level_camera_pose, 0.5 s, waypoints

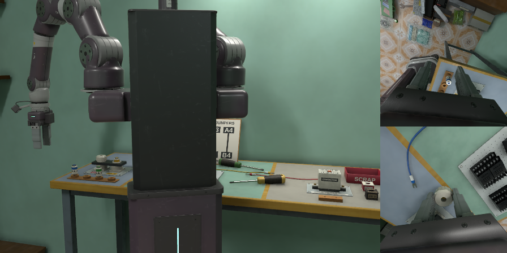R -173 338 1574, 0 100 1, 68 1 -73, 40. L -548 277 1416, 0 100 0, 16 0 99, 55. Base. Camera 416, 0 15 99, 100 1 0
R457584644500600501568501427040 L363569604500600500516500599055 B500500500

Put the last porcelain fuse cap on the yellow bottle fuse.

R442580638500600500600500506030
